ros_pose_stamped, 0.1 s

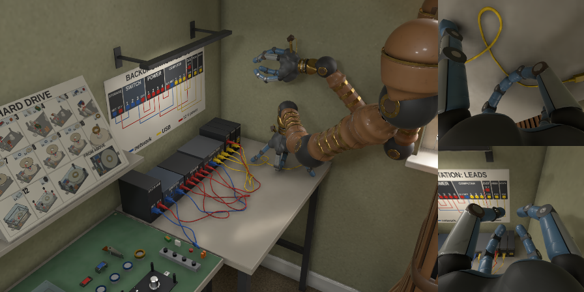R 735 -343 439, 99 -1 -14, -11 -70 -70, 42, tips 0 -31 179, 31 0 179, 0 31 179, -31 0 179. L 591 -299 1, 4 1 -100, 9 -100 0, 0, tips 0 7 162, 130 0 170, 0 -8 162, -144 0 159. Base. Camera -12 1209 1011, 45 -74 -49, -85 -52 0
right_pose: {position: {x: 0.7352, y: -0.3430, z: 0.4387}, orientation: {x: -0.695, y: 0.294, z: -0.608, w: 0.248}}
right_gripper: {position: 0.0421}
right_thumb: {thumb_x: 0.0000, thumb_y: -0.0310, thumb_z: 0.1792}
right_index: {index_x: 0.0311, index_y: 0.0001, index_z: 0.1790}
right_middle: {middle_x: -0.0005, middle_y: 0.0307, middle_z: 0.1792}
right_ring: {ring_x: -0.0310, ring_y: -0.0003, ring_z: 0.1788}
left_pose: {position: {x: 0.5911, y: -0.2985, z: 0.0007}, orientation: {x: -0.999, y: -0.047, z: -0.021, w: 0.002}}
left_gripper: {position: 0.0000}
left_thumb: {thumb_x: 0.0000, thumb_y: 0.0072, thumb_z: 0.1625}
left_index: {index_x: 0.1304, index_y: -0.0001, index_z: 0.1701}
left_middle: {middle_x: 0.0005, middle_y: -0.0081, middle_z: 0.1623}
left_ring: {ring_x: -0.1444, ring_y: -0.0001, ring_z: 0.1588}
base: {forward: 0.0000, left: 0.0000, turn_left: 0.000}

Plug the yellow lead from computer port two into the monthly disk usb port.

right_pose: {position: {x: 0.7355, y: -0.3432, z: 0.4385}, orientation: {x: -0.695, y: 0.294, z: -0.608, w: 0.248}}
right_middle: {middle_x: -0.0004, middle_y: 0.0306, middle_z: 0.1792}
right_ring: {ring_x: -0.0311, ring_y: -0.0003, ring_z: 0.1788}
left_pose: {position: {x: 0.5892, y: -0.2962, z: 0.0112}, orientation: {x: -0.999, y: -0.047, z: -0.024, w: 0.003}}
left_thumb: {thumb_x: 0.0000, thumb_y: -0.0069, thumb_z: 0.1500}
left_index: {index_x: 0.1290, index_y: -0.0002, index_z: 0.1710}
left_middle: {middle_x: 0.0004, middle_y: 0.0134, middle_z: 0.1430}
left_ring: {ring_x: -0.1362, ring_y: -0.0002, ring_z: 0.1650}
base: {forward: 0.0003, left: 0.0000, turn_left: 0.000}
